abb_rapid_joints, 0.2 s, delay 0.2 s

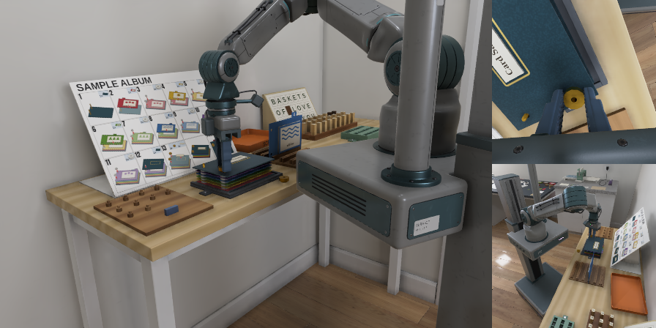R joints 1 60 71 124 -73 59 -158, 315 326 69, 2 1 -100, -100 -2 -2, 23. Torso joints 512. Base. Camera -526 622 338, 88 -37 -29, -40 -92 -4
MoveAbsJ [1.2,59.7,70.8,123.9,-73.4,59.0,-157.9], vmax, fine, tool0;
g_MoveTo 23.1;
Set_torso [512.0];
Set_base [0.0,0.0,0.0];

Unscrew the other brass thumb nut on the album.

MoveAbsJ [0.4,58.4,69.4,123.7,-72.4,57.6,-147.5], vmax, fine, tool0;
g_MoveTo 35.1;
